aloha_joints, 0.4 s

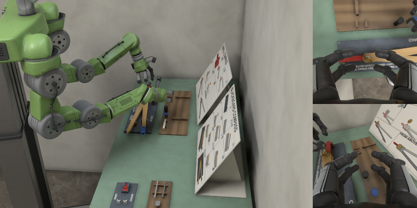R joints -35 -10 73 27 42 -39 64, 577 235 93, 52 71 -47, 81 -59 0, 29, tips 18 -23 147, 18 23 147, -18 23 147, -18 -23 147. L joints 31 -19 86 42 56 -120 82, 511 382 90, 30 -12 -95, -37 -93 0, 40, tips 18 28 130, 18 -28 131, -18 -28 131, -18 28 131. Torso joints 678. Base. Camera 292 -1435 1035, 12 85 -51, 99 -16 -4
[0.540, -0.336, 1.504, 0.740, 0.974, -2.101, 1.434, 0.32, 0.018, 0.028, 0.130, 0.018, -0.028, 0.131, -0.018, -0.028, 0.131, -0.018, 0.028, 0.131, -0.605, -0.173, 1.279, 0.469, 0.728, -0.676, 1.109, 0.23, 0.018, -0.023, 0.147, 0.018, 0.023, 0.147, -0.018, 0.023, 0.147, -0.018, -0.023, 0.147, 0.678, 0.000, 0.000, 0.000]

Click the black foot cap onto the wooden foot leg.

[0.539, -0.346, 1.523, 0.710, 0.955, -2.069, 1.412, 0.32, 0.018, 0.028, 0.130, 0.018, -0.028, 0.131, -0.018, -0.028, 0.131, -0.018, 0.028, 0.131, -0.610, -0.123, 1.149, 0.449, 0.776, -0.565, 0.985, 0.23, 0.018, -0.022, 0.146, 0.018, 0.023, 0.147, -0.018, 0.023, 0.147, -0.018, -0.023, 0.147, 0.683, 0.000, 0.000, 0.000]
